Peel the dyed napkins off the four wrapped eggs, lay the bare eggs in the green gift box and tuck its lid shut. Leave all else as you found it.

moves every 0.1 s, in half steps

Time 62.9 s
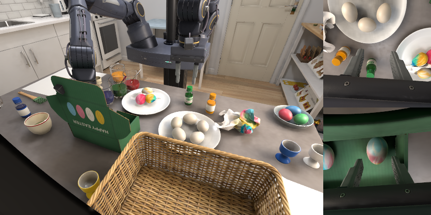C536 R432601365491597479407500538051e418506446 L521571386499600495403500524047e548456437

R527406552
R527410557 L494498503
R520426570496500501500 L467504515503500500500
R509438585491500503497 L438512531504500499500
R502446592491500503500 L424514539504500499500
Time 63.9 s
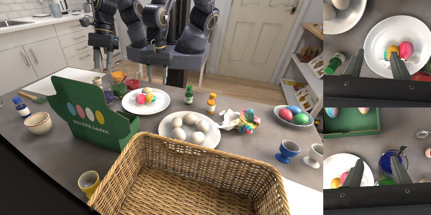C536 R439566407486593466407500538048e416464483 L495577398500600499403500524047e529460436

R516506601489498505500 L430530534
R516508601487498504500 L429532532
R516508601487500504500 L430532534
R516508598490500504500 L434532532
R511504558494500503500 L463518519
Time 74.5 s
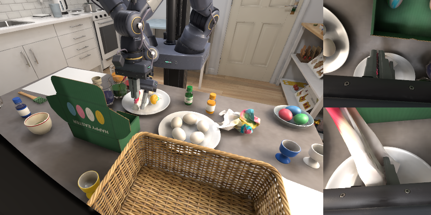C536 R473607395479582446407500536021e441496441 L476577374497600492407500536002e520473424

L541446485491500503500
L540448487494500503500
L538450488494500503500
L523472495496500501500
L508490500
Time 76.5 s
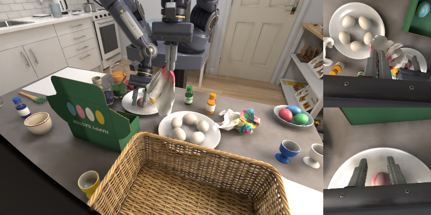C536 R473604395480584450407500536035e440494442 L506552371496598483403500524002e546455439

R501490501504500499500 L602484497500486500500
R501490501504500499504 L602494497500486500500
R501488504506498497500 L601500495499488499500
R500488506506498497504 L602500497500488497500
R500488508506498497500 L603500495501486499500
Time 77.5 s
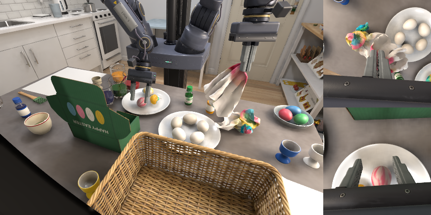C536 R474599397486590459405500532054e436488446 L565552368500598483400500497002e567453446

R498488510509496497500 L590540508499492499500
R501490513509494497500 L579558513
R502488517509492497500 L569572514
R504488521511492497503 L556574513
R504488524511490497500 L535580505
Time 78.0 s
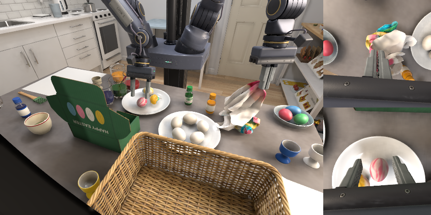C536 R475596400490594466404500527054e432486449 L583568370501598483400500495002e571458438

R502490523511490497500 L511580495
R502490523513490496500 L497580489500500500500
R502488523513490496503 L490580484
R504488524511490497500 L488580481
R502488523511490497500 L488572481
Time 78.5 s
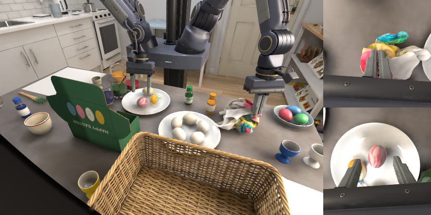C536 R476593407496597477401500516057e428485451 L583593366501599483400500495002e572470422

R502492514 L492542491
R500496506501498499500 L496512498
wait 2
R499500501
hold
R497500503
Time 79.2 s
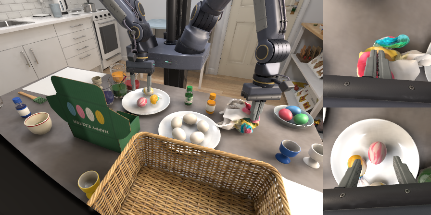C536 R476592408497598479401500514057e427485452 L582597365501598483400500495002e572474419

R494500503 L499496501
hold
hold
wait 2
R501520499507530499497 L500498503500500500506
R503544494514554498500
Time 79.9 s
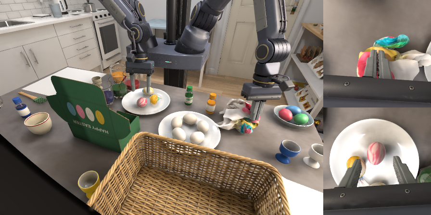C536 R475594408496598481403501523057e428486451 L582597365501598483400500495002e572474419

R502556493511538497500
R497556494
R496548496
R497538497497500500496e502530484 L497498503500500500540
R500522500e499520490 L499498501500500500540
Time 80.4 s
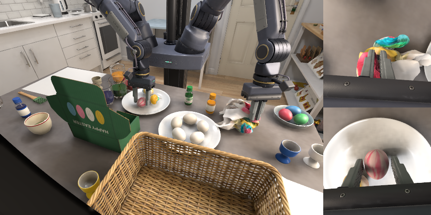C536 R475608405494599487408500539050e431496444 L582597365501598483400500495016e572474419

R499506501500500500496e500508497 L499498501500500500534
L500498503
R499498501500500500496
hold
R500500503499500499496
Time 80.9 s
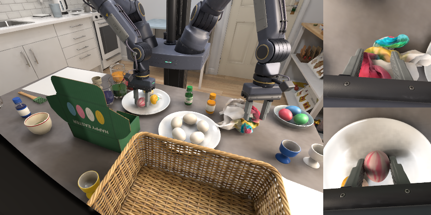C536 R475609405494599487408500539043e431497443 L582597365501599483400500495050e572474419

hold
R498500504500500500496
hold
hold
R499478501 L499464501
R499452501 L499430501
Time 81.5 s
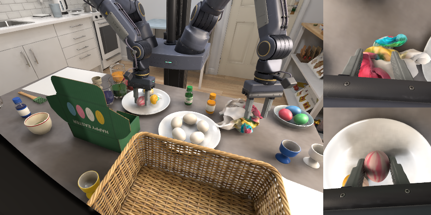C536 R475606405494599487408500539042e431495444 L582592364501598483400500495050e572473420

R494426500 L498416504
R486414494 L498420504
R462422475e464472532 L494420506500502500500e486462541
R439444459500498500500e456492526 L487426510500508500500
R426460452e457502522 L474436516499514499500
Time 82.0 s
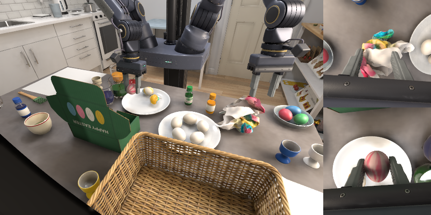C536 R466588399495599487408500538042e423487452 L580571366500598482400500499050e569461432

R423466449e463508516 L465446525497520500500
R424472443e469516508 L450466537499528501500
R429484438500498500500 L440488544499536501503
R438506432 L434498547496540501500
R448528431 L431498549496540501504
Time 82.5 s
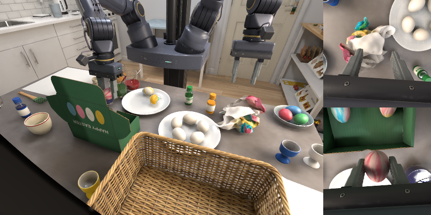C536 R447585381495599488407500537042e416493453 L565565376494598480404500530050e570455444

R463554441 L432498548499540501500
R471576453 L432498548499540501500
R480590464e509578466 L432500551497540503500
R486588474e509574472 L432498551497540503500
R492568486e509556480 L434498549499540501500
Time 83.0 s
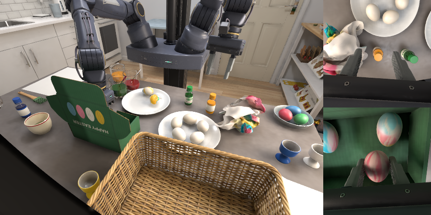C536 R441604371495599488407500538042e418511444 L549566388486597482420500560054e571452451

R497542494499500501510 L438498545497538500503
R500518500499500501509 L463500530499522501500
hold
hold
L500498500500500500500
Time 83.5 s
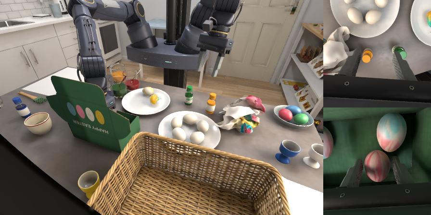C536 R440610370495599487407500538052e420515443 L540566394482597484432500573057e572451453

L499498501
R501494501
R503470506
R504442513
R509420521
